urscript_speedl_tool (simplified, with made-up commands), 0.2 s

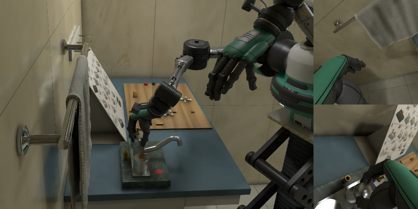R -28 568 1018, 0 100 1, -66 0 75, 27, tips 16 26 125, 24 67 125, 6 68 125, -10 43 56, -22 41 51. L 182 268 733, 0 100 0, 89 0 45, 96, tips 15 12 123, 21 -106 124, 4 -106 125, -13 -107 122, -28 -104 102. Base. Camera 669, 2 39 92, 100 -5 0

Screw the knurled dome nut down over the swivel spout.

right: speedl(in_tool([0.002, 0.005, 0.002, 0.00, 0.00, -0.17]), a=5)
right: rq_move(190)
right: set_thumb([-0.005, -0.058, 0.013])
right: set_index([0.006, 0.031, 0.007])
right: set_middle([0.001, 0.028, 0.009])
right: set_ring([0.000, 0.000, 0.000])
right: set_little([0.000, 0.000, 0.000])
left: speedl(in_tool([0.000, 0.000, 0.000, 0.00, 0.00, 0.00]), a=5)
left: rq_move(0)
left: set_thumb([0.000, 0.000, 0.000])
left: set_index([0.000, 0.000, 0.000])
left: set_middle([0.000, 0.000, 0.000])
left: set_ring([0.000, 0.000, 0.000])
left: set_little([0.000, 0.000, 0.000])
set_base([0.000, 0.000, 0.00])
